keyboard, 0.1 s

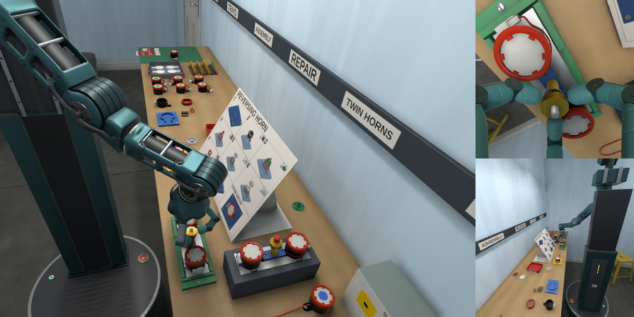R -69 628 486, 5 100 -5, 72 -7 -69, 32, tips 0 -24 136, 21 12 136, -21 12 136. Base. Camera 685, 5 60 79, 100 -8 0

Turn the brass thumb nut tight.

> f1 w1 q12
